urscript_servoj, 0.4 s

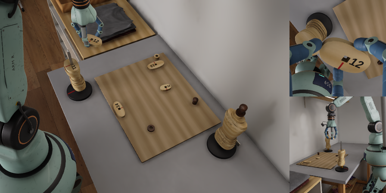R joints -30 13 106 -3 56 104, 395 220 293, 1 0 -100, 31 -95 0, 55, tips 0 -35 146, 31 18 146, -30 18 147. Torso joints 311. Base. Camera 3 -503 961, 43 43 -80, 73 -68 2
servoj([-0.5184, 0.2325, 1.8477, -0.0598, 0.9709, 1.8081])
rq_move(157)
set_thumb([0.000, -0.035, 0.146])
set_index([0.031, 0.018, 0.146])
set_middle([-0.030, 0.018, 0.147])
set_torso([0.311])
set_base([0.000, 0.000, 0.0000])

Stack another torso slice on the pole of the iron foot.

servoj([-0.6206, 0.1237, 1.9394, -0.0635, 0.9955, 2.2147])
rq_move(184)
set_thumb([0.000, -0.030, 0.145])
set_index([0.023, 0.015, 0.145])
set_middle([-0.023, 0.016, 0.145])
